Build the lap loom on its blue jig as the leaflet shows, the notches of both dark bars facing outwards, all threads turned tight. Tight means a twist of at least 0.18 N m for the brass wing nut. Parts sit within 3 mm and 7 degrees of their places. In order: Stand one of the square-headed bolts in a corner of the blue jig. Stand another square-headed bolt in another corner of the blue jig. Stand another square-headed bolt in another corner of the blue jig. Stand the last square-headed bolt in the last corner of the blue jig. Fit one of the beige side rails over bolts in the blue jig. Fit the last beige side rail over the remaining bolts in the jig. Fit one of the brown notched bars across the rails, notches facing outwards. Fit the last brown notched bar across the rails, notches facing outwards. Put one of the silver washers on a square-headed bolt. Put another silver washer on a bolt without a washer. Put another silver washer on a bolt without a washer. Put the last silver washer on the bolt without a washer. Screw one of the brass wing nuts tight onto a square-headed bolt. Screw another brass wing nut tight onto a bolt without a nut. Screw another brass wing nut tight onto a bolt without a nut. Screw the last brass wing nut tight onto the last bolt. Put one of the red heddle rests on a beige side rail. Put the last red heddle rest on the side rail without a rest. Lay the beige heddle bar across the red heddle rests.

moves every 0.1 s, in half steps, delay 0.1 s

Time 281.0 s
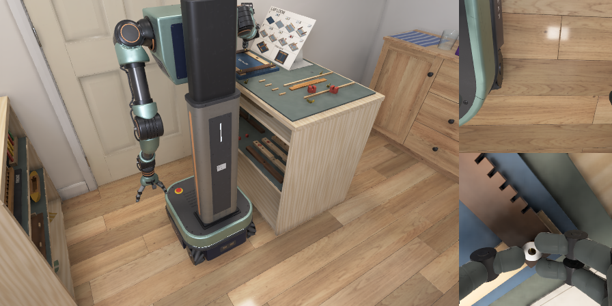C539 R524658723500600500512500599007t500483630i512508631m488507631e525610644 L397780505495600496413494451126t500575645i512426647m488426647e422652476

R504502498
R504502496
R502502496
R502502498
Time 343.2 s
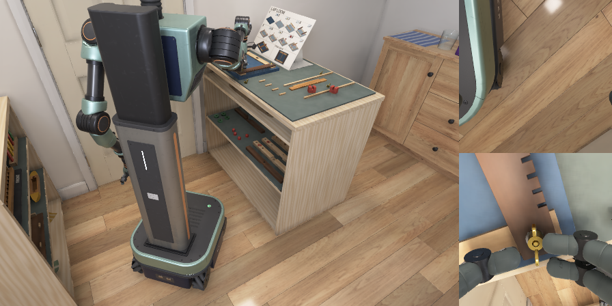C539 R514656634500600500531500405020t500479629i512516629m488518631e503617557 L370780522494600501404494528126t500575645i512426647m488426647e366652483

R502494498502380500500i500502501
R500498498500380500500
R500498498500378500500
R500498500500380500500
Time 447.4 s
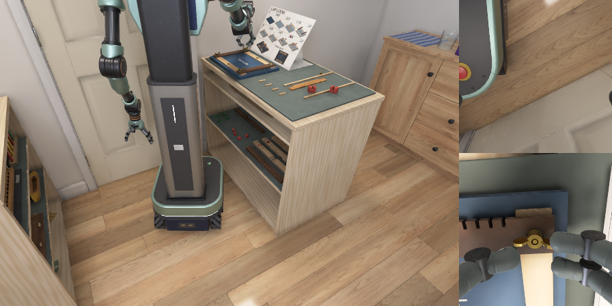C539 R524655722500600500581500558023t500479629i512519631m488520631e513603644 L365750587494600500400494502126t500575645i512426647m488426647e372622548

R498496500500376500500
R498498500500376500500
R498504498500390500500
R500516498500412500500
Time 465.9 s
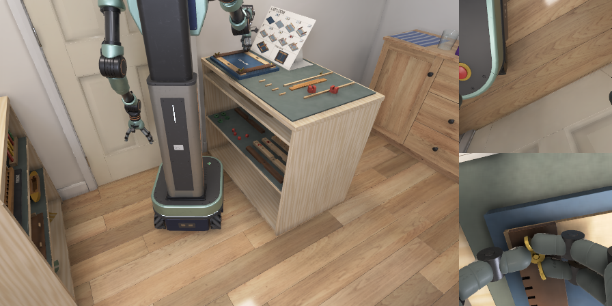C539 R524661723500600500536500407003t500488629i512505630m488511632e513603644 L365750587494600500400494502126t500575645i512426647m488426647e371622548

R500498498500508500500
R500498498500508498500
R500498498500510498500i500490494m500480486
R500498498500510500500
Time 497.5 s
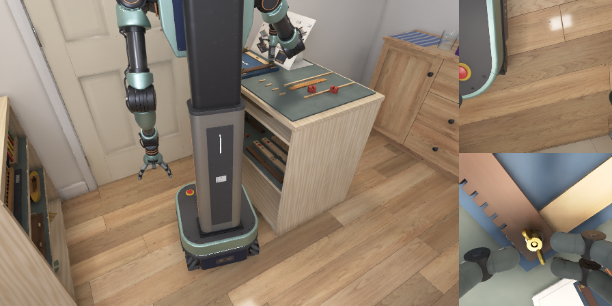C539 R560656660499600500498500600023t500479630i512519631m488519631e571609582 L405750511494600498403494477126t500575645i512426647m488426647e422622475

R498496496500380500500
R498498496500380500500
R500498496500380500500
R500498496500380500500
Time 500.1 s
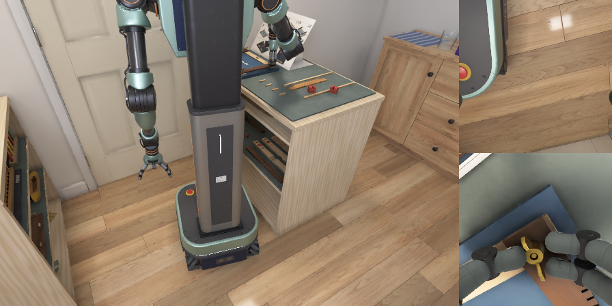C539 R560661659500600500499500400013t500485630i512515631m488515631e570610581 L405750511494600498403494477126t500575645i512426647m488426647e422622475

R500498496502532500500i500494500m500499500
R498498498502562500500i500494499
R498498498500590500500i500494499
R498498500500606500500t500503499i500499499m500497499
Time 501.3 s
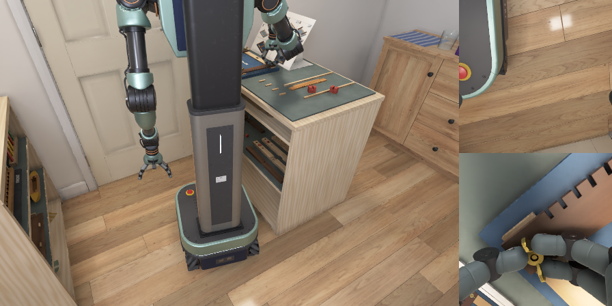C539 R560661659500600499402500521006t500486629i512505629m488511631e570610581 L405750511494600498403494477126t500575645i512426647m488426647e422622475

R498498500500612500500
R500498500500610500500
R500498500500610500500
R500498500500610500500
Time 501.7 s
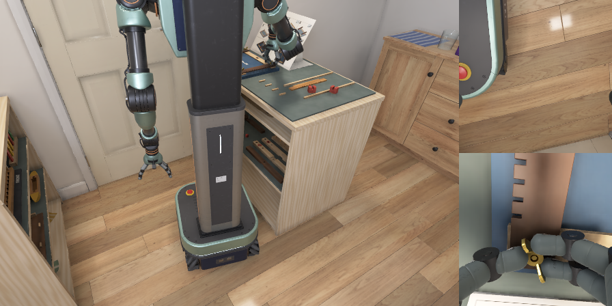C539 R560661660499600500445500583005t500486629i512505629m488511631e570610581 L405750511494600498403494477126t500575645i512426647m488426647e422622475

R500498500500608500500
R502498500500610500500t500503499i500500501m500497499
R502498500500610500500t500502499
R502498498500610498500i500501500
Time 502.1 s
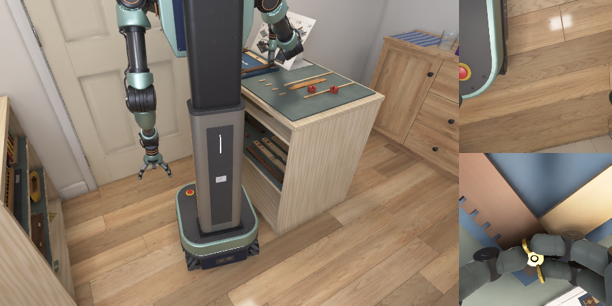C539 R560661660499600500519500598005t500486629i512505629m488511631e570610581 L405750511494600498403494477126t500575645i512426647m488426647e422622475

R502498498500610498500
R502498498500608500500
R502498498500608500500t500503499i500499500m500496499
R502498496500610500500
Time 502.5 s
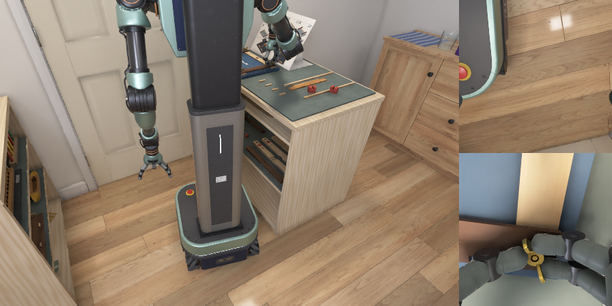C539 R560661660500600500582500557006t500485629i512505629m488511631e570610581 L405750511494600498403494477126t500575645i512426647m488426647e422622475

R500498496500610500500
R500498496500610500500
R500498496500610500500t500504499i500499500m500496498
R500498496502612500500t500504498i500498499m500495497
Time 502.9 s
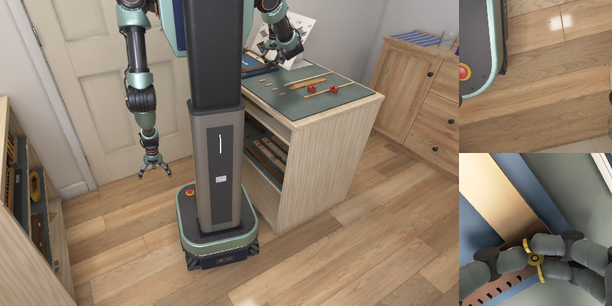C539 R561661660500600500599500485005t500486629i512505629m488511631e570610581 L405750511494600498403494477126t500575645i512426647m488426647e422622475

R500498496502612500500t500505498
R500498496500610500500
R498498496500602500500i500498499m500495497
R498498496500566500500t500504498m500495498
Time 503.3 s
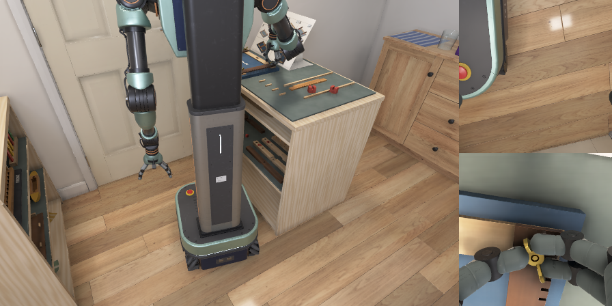C539 R561661660500600501559500420004t500486630i512504629m488511631e570610581 L405750511494600498403494477126t500575645i512426647m488426647e422622475

R498498496500530500500
Rt500505498
Rt500505497i500497498m500494497
Rt500504498i500498499m500495498
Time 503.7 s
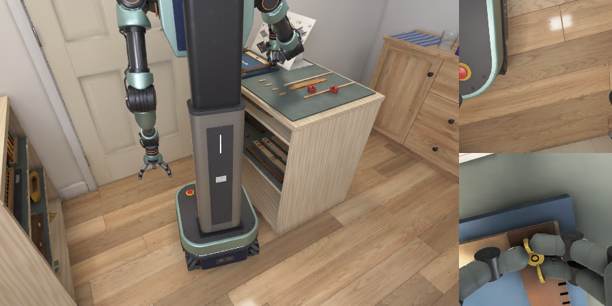C539 R561661660500600500533500406004t500486630i512504629m488511631e570610581 L405750511494600498403494477126t500575645i512426647m488426647e422622475

R498496496500496500500t500501499i500499499m500498499
R498494496500492500500t500499500i500501500m500501500
R498492498500490500500t500498500i500502500m500502500
R498488498500486500500t500497500i500504500m500504500
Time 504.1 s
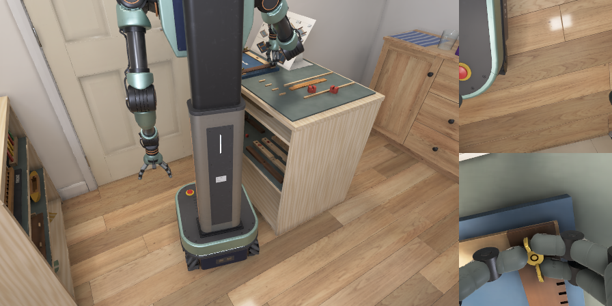C539 R561661659500600500536500407006t500485630i512505629m488511631e570610581 L405750511494600498403494477126t500575645i512426647m488426647e422622475

R498478498500478500500t500496500i500505500m500505500
R498470498502464500500t500494500i500513501m500507500
R500472498502434500500t500496499
R500482496500406500500m500504499
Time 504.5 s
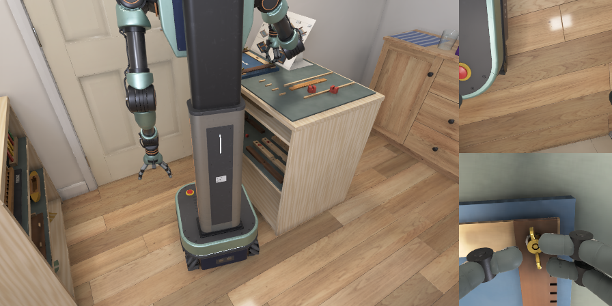C539 R560657659500600500554500416018t500480630i512513630m488517631e571609581 L405750511494600498403494477126t500575645i512426647m488426647e422622475

R500490498500388500500
R500494500500380500500t500501500
R500496500500376500500
R500498500500376500500
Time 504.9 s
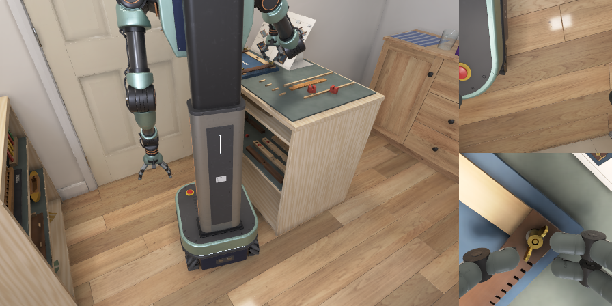C539 R560655659500600500598500478023t500479629i512519630m488520630e572609581 L405750511494600498403494477126t500575645i512426647m488426647e422622475

R498498498500374500500
R498498498500378500500
R498498498500376500500
R500498498500378500500
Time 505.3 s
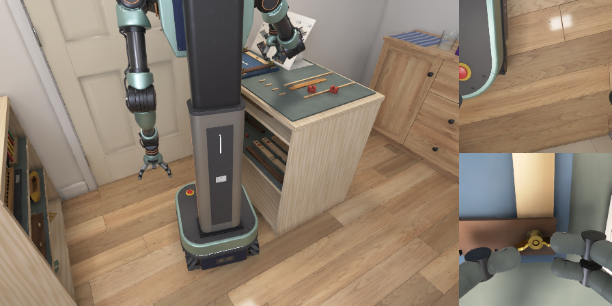C539 R560655660500600500579500561023t500480629i512519630m488520630e572609582 L405750511494600498403494477126t500575645i512426647m488426647e422622475

R500498498500378500500
R500498498500376500500
R498498498500376500500
R498498498500382500500
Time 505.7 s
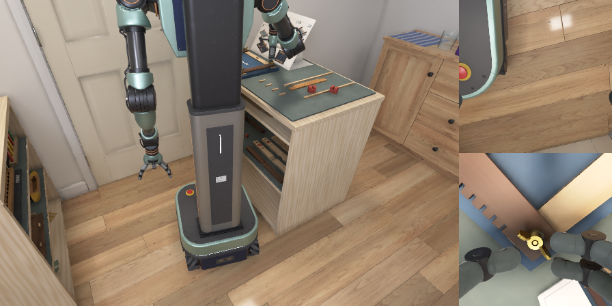C539 R560655660500600500505500600023t500480629i512519630m488520630e571609582 L405750511494600498403494477126t500575645i512426647m488426647e422622475

R498508498500398500500
R500518498500424500500
R500524498500456500500
R500520498500480500500
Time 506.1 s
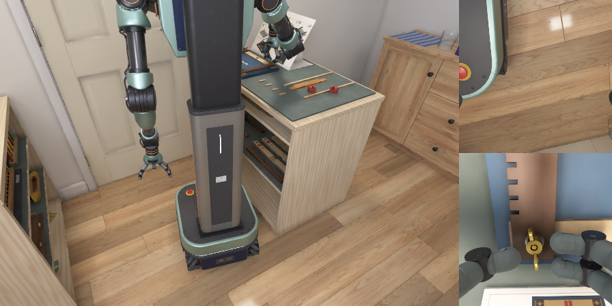C539 R560658660500600500444500583023t500480629i512519630m488520630e571609582 L405750511494600498403494477126t500575645i512426647m488426647e422622475

R498514498
R498506498
hold
hold
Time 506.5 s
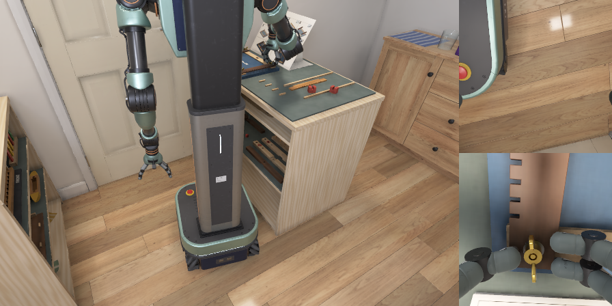C539 R560661660500600500440500580023t500480629i512519630m488520630e569610582 L405750511494600498403494477126t500575645i512426647m488426647e422622475

hold
R500498498500502500500t500505500i500496500m500495500
R500498498500504500500
R500496498500506500500i500496500
R500496498500508500500t500503500i500495500m500495500
R500498498502518500500t500498500m500495500
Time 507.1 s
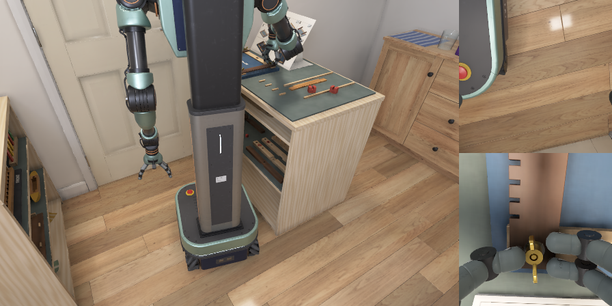C539 R560661660500600499442500581015t500484629i512516630m488516630e569610581 L405750511494600498403494477126t500575645i512426647m488426647e422622475

R500498498502532500500i500496500m500495500
R500498498500560500500t500497500i500495500m500495500
R500496500500586500500m500495500
R500498500500602500500i500495500m500500499
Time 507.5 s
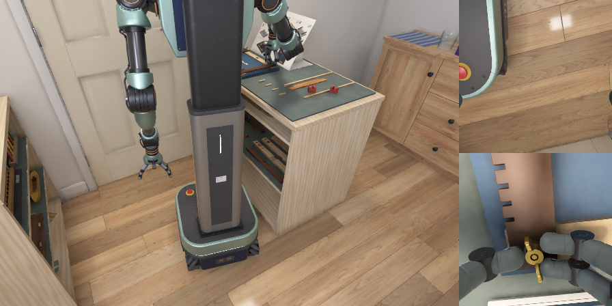C539 R560661660500600500462500593012t500482629i512511630m488511631e570610581 L405750511494600498403494477126t500575645i512426647m488426647e422622475

R502498498500604500500i500495500m500500499
R502498496500602500500t500502500i500501500m500499499
R502498496500604500500t500505499i500500499m500496499
R502498496500604500500t500507497i500499498m500493497
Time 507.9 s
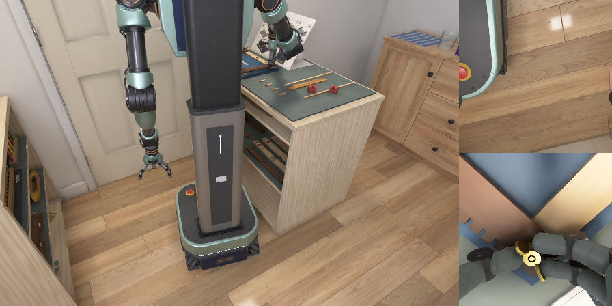C539 R560661660500600500533500595010t500481630i512506630m488512631e570610581 L405750511494600498403494477126t500575645i512426647m488426647e422622475

R500498496500606500500t500507497i500496498m500492497
R500498496500602500500t500504498i500498499m500494497
R500498496500604500500t500502499i500499500m500495498
R500498496500604500500t500501500
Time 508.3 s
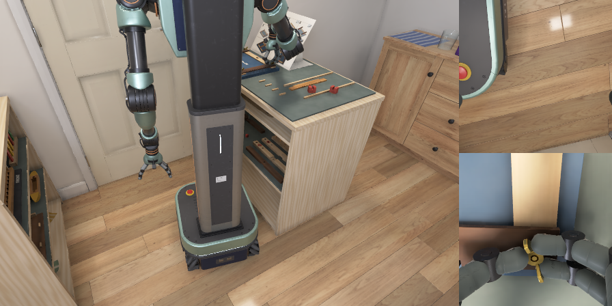C539 R560661660500600500587500549004t500486628i512505629m488510631e570610581 L405750511494600498403494477126t500575645i512426647m488426647e422622475

R500498496500604500500
R500496496500604500500t500503499m500494498
R500498496500602498500i500499500
R498498496500604498500t500504498m500493497
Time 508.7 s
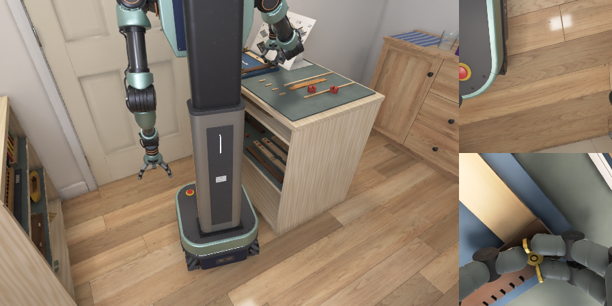C539 R561661660499600500598501478005t500485629i512505629m488510631e570610581 L405750511494600498403494477126t500575645i512426647m488426647e422622475

R498498496502606500500t500505498i500498499
R498498496502602500500m500493496
R498498496500596500500
R498498496500564500500t500506498i500497499m500492496
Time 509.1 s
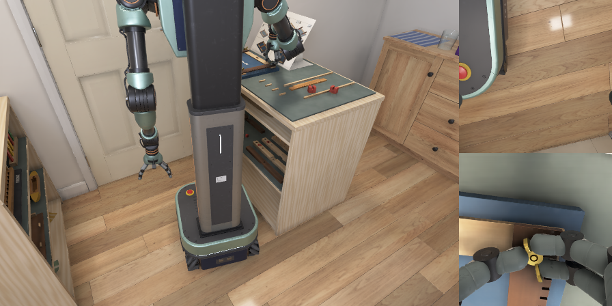C539 R561661659500600500558500418004t500486629i512504629m488509631e570610581 L405750511494600498403494477126t500575645i512426647m488426647e422622475

hold
hold
R498498498500500500500
Rt500505498i500498499m500494497
R498498498500496500500t500502499i500499499m500498499
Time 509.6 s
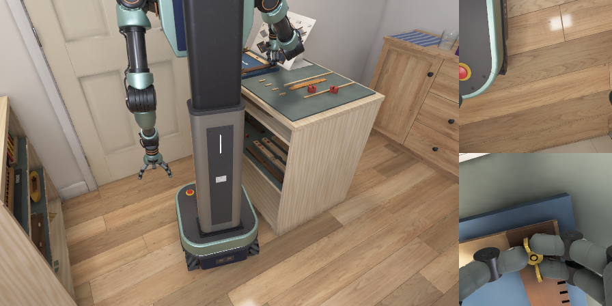C539 R561661659500600500532500405003t500486629i512504629m488509631e570610581 L405750511494600498403494477126t500575645i512426647m488426647e422622475

R498496498500492500500t500499500i500501500m500501500
R498492498500490500500t500498500i500502500m500502500
R498488498500488500500t500496500i500504500m500503500
R498478498500478500500t500495500i500505500m500504500
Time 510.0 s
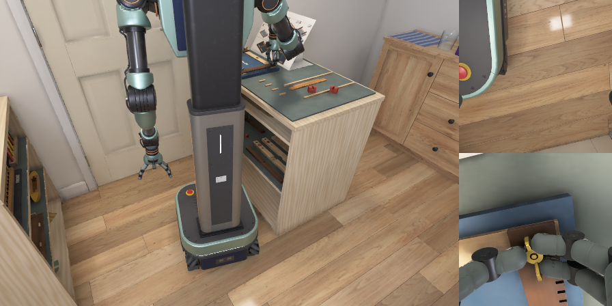C539 R560661659500600500537500407007t500484629i512506629m488511632e570610581 L405750511494600498403494477126t500575645i512426647m488426647e422622475

R500472498500464498500t500494500i500513501m500509499
R500474498500434498500t500497500
R500482498500406500500
R500490500500388502500m500502500
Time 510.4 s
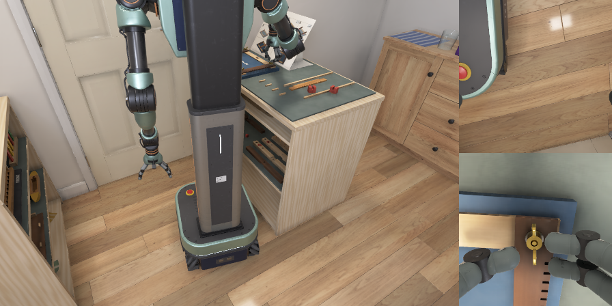C539 R560656659501600500567499426022t500479629i512517630m488518631e571609582 L405750511494600498403494477126t500575645i512426647m488426647e422622475

R500494500500382500500
R500498498500380500500
R500498498500378500500
R500498498500378500500
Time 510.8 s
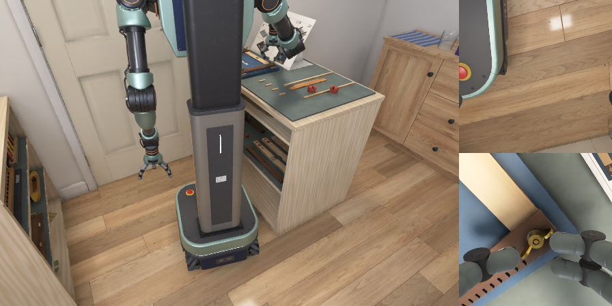C539 R560655660500600500600500499023t500479629i512519630m488520631e571609582 L405750511494600498403494477126t500575645i512426647m488426647e422622475

R500498500500380500500
R498498500500378500500
R498498498500380500500
R498496498500380502500
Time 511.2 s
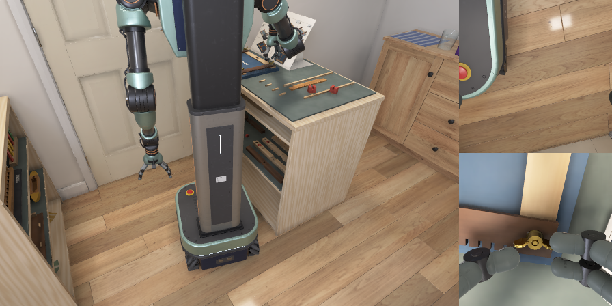C539 R560656660500600500566500575023t500479629i512519630m488520631e571609582 L405750511494600498403494477126t500575645i512426647m488426647e422622475

R500498498500380502500
R500498498500378500500
R498500498500382500500
R498508498500402500500
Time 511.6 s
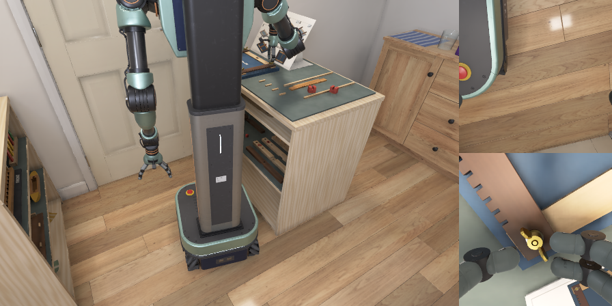C539 R560656660500600500489500599023t500479629i512519630m488520631e571609582 L405750511494600498403494477126t500575645i512426647m488426647e422622475

R498518498500424500500
R498522498500454500500
R500520498500480500500
R500514496502494500500
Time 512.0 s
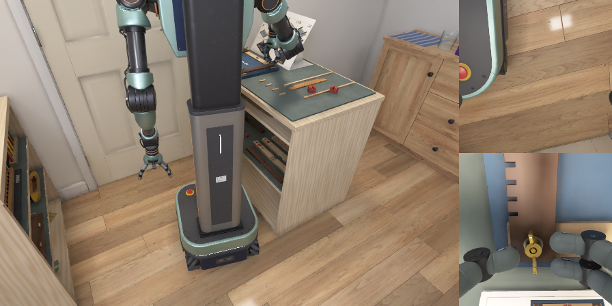C539 R560659660500600499445500584023t500479629i512519630m488520631e570610582 L405750511494600498403494477126t500575645i512426647m488426647e422622475

R500506498
R500500498
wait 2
R500498498500502500500t500506500i500495500m500495500
hold
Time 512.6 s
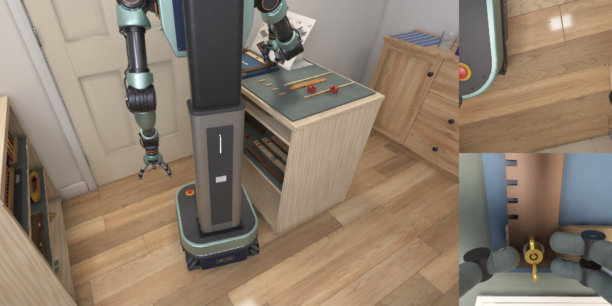C539 R560661660500600500444500583023t500479629i512519630m488520631e570610581 L405750511494600498403494477126t500575645i512426647m488426647e422622475

R500498498500504500500t500506500m500495500
R498496498500508500500i500495500m500495500
R498496498500520500500t500498500i500495500m500495500
R498498500500534500500i500495500m500495500
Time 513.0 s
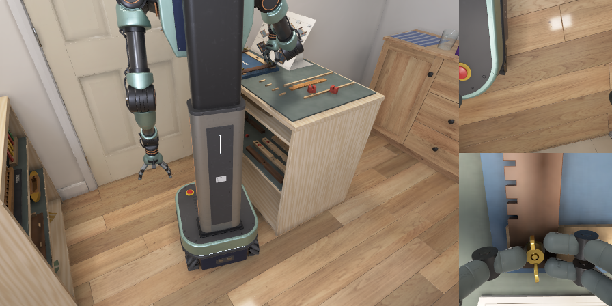C539 R560661660500600500447500585012t500485630i512514630m488514631e570610581 L405750511494600498403494477126t500575645i512426647m488426647e422622475

R500498500500564500500i500495500m500494500
R500498498500594500500i500495500m500495500
R502498498500612500500i500495500m500499499
R502498496500616500500t500503499i500500499m500498498
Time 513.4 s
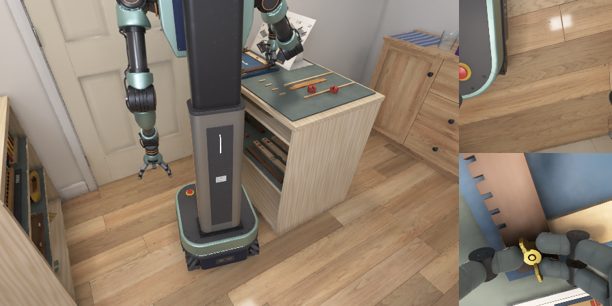C539 R560661660500600500486500599010t500482630i512508631m488509632e569610581 L405750511494600498403494477126t500575645i512426647m488426647e422622475

R502498496500618500500t500505498i500499498m500496497
R502498496500614500500t500507497i500498498m500493497
R502498496500614500500t500506497m500493496
R500498496500614500500t500506498i500497499m500492496
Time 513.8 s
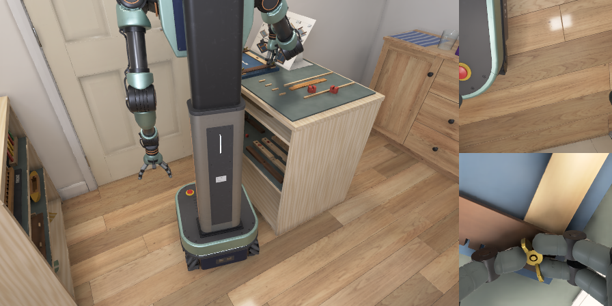C539 R560661660500600500562500578006t500485629i512506629m488510631e570610581 L405750511494600498403494477126t500575645i512426647m488426647e422622475

R500498496500614500500t500504499i500499500m500493497
R500498496500616500500
R499498494500616498500t500504498i500498499m500492496
R499498494500614498500t500505498i500497499
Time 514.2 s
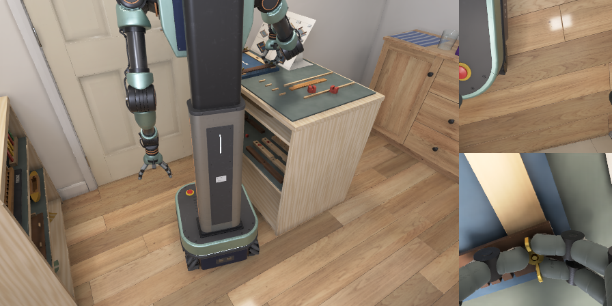C539 R560661660500600500600500508004t500486629i512505629m488509631e570610581 L405750511494600498403494477126t500575645i512426647m488426647e422622475

R497498494500614500500
R497498494500618500500
R497498494500616500500
R496498496500606500500
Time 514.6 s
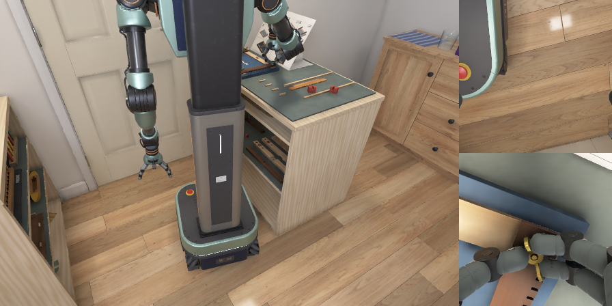C539 R561661660500600500575500433004t500486629i512504629m488509631e570610581 L405750511494600498403494477126t500575645i512426647m488426647e422622475

R496498496500568500500
hold
hold
R496498496500500500500
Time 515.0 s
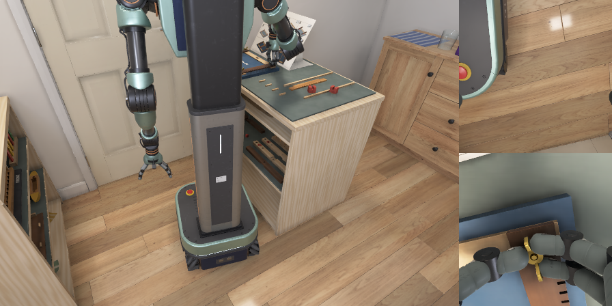C539 R561661659500600500533500406004t500486629i512504629m488509631e570610581 L405750511494600498403494477126t500575645i512426647m488426647e422622475

hold
hold
R496498496502496500500t500504498m500494497
R496496496502492500500t500501499i500499499m500498499
